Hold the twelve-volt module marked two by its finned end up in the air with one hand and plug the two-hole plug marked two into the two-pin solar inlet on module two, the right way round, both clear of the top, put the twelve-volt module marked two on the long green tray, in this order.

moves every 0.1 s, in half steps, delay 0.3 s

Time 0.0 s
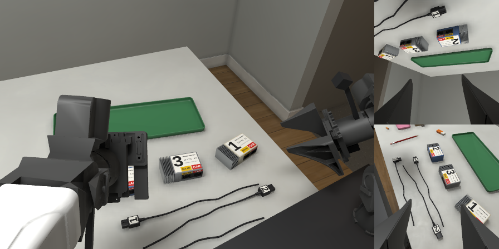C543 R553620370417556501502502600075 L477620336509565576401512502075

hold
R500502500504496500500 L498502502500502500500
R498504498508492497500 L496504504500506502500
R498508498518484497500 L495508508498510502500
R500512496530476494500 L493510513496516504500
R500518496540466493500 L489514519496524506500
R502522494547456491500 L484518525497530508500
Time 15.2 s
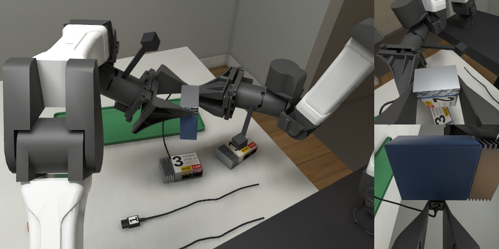C543 R503617392404504529493401492021 L507604375588546507497521402060

R503528480507510491500 L508462505513502483500
R502522478510508493500 L506466506
R502514474506500496500 L503470510515500487500
R502508470502490496500 L499476514515500489500
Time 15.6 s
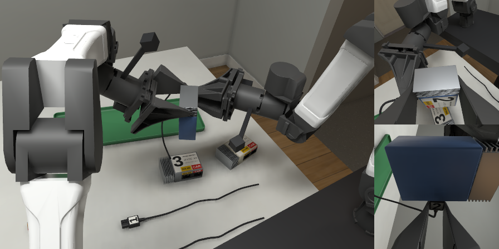C543 R503618392406503533493401491021 L507604375588546507497521402060

R500506470502486496500 L501478514515500491500
hold
R496510472 L501478514
hold
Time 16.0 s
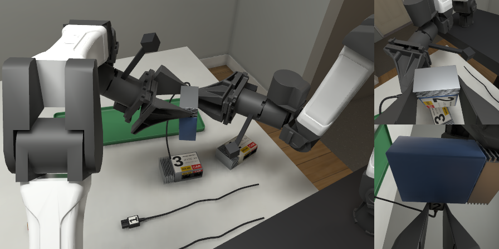C543 R504617391409500541494401486021 L506604375588547507497520402060

R496512468498484496500 L501478516
R494518448496476494500 L500474522523500488500
R493526426495466492500 L498468532531500488500
R493532406493456488500 L497462538539500485500
R494538384491444487500 L495454546549498484500
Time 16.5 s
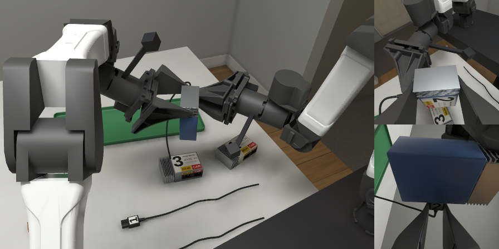C543 R504617391409500540494401486021 L506604375588547507497521402060

R496546362487432485500 L492448555561500484500
R499550344485422483500 L491438565571500481500
R499546350485420485500 L491436565573500481500
R499546352
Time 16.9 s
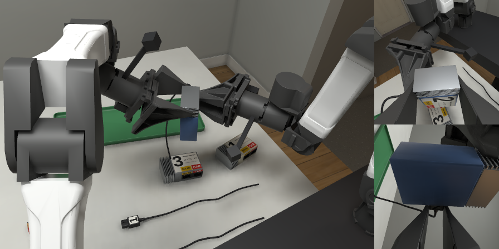C543 R504618388408500539494401486021 L506604375588547507498520402060

hold
R502544358487422483500
R501538372489430485500 L494442557565502481500
R498534390491440487500 L496450550557502484500
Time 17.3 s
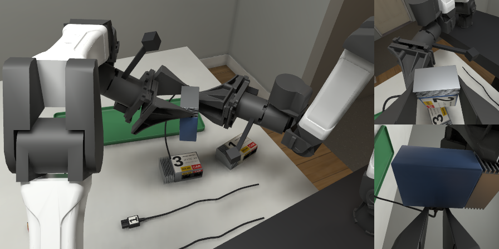C543 R504618387408500539494401486021 L506604375588547508498520402060

R496530410491450489500 L497456544549502484500
R495528428493460490500 L499466538541500485500
R496524444495468490500 L500472530533500486500
R499520462497476492500 L502476524527500488500
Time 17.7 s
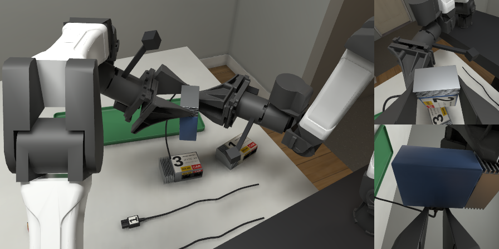C543 R504617387408500540494401486021 L506603375588548507498520402060

R499510480500486496500 L501478516519500489500
R500504496500494498500 L503484508511500491500
R501498514502504500500 L504488500502500494500
R502492530502514502500 L505492492494502494500
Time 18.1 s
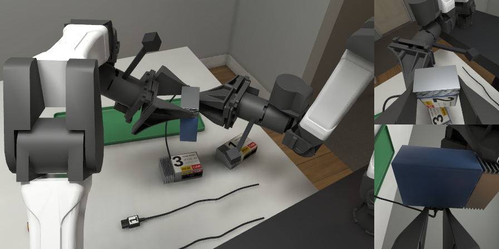C543 R504618389409500541493401485021 L507604375588547507497519402060

R502490528502514504500 L505492490492502495500
R504494522 L503492492494500494500
R503498510500506502500 L502490496498500494500
R502498500500500500500 L502488500502500494500
